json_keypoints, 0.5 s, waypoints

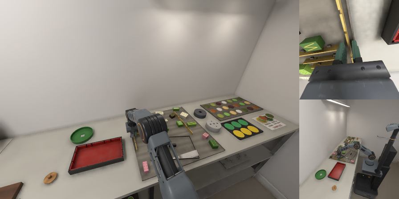R 625 68 36, 0 0 -100, 3 100 0, 18. Base. Head -18 31. Camera 26 138 691, 81 -27 -51, -31 -95 0
{"arm": {"points": [625.4, 67.6, 156.1, 624.9, 49.2, 36.0, 626.0, 87.0, 36.1]}, "base": [0.0, 0.0, 0.000], "head": [-0.318, 0.540]}

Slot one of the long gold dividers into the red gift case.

{"arm": {"points": [625.2, 67.7, 149.2, 625.3, 58.2, 29.1, 625.9, 78.2, 29.2]}, "base": [0.1, 0.0, 0.000]}
